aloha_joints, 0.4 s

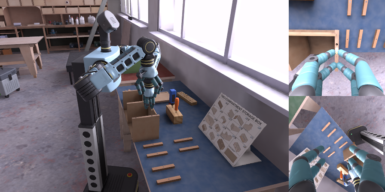R joints 127 81 -93 111 -72 115 54, 372 -371 1322, 6 3 -100, -94 34 -4, 60, tips 19 -38 131, 19 38 131, -19 38 131, -19 -39 131. L joints 101 -6 -102 91 -79 77 26, 341 -121 1107, 0 0 -100, 37 -93 0, 3, tips 19 9 131, 19 -11 131, -19 -7 130, -19 6 130. Torso joints 859. Base. Camera 480 -1278 1735, -13 89 -43, 99 14 -1
[1.758, -0.107, -1.778, 1.589, -1.386, 1.342, 0.460, 0.03, 0.019, 0.009, 0.131, 0.019, -0.011, 0.131, -0.019, -0.007, 0.130, -0.019, 0.006, 0.130, 2.225, 1.419, -1.629, 1.941, -1.248, 2.011, 0.949, 0.53, 0.019, -0.038, 0.131, 0.019, 0.038, 0.131, -0.019, 0.038, 0.131, -0.019, -0.039, 0.131, 0.859, 0.000, 0.000, 0.000]

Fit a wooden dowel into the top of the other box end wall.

[1.705, -0.122, -1.837, 1.573, -1.436, 1.287, 0.463, 0.00, 0.019, 0.005, 0.129, 0.019, -0.002, 0.128, -0.019, -0.002, 0.128, -0.019, 0.001, 0.128, 2.225, 1.419, -1.629, 1.942, -1.248, 2.011, 0.949, 0.53, 0.019, -0.038, 0.131, 0.019, 0.038, 0.131, -0.019, 0.038, 0.131, -0.019, -0.039, 0.131, 0.859, 0.000, 0.000, 0.000]
